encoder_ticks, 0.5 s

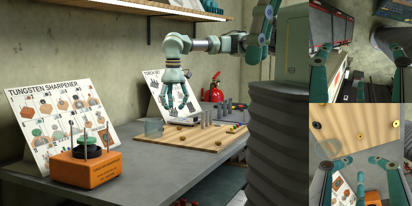R joints 109 99 -109 109 -128 110 64, 297 -560 164, 0 0 -100, -3 100 0, 44, tips 0 -30 147, 26 15 147, -26 15 146. L joints -12 124 28 118 -87 104 -84, 346 357 387, 0 0 -100, 0 -100 0, 142, tips 0 82 147, 71 -41 147, -71 -41 147. Torso joints 454. Base. Camera 604 796 397, -17 -97 -16, -99 17 0
3292,3177,803,3292,588,3298,2772,44,0,-30,147,26,15,147,-26,15,146,1916,3458,2372,3386,1059,3232,1090,142,0,82,147,71,-41,147,-71,-41,147,454,0,0,2048

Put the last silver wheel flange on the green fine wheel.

3260,3342,861,3179,532,3327,2495,44,0,-30,146,26,15,147,-26,15,147,1912,3456,2371,3389,1057,3227,1095,142,0,82,147,71,-41,147,-71,-41,147,457,0,0,2048
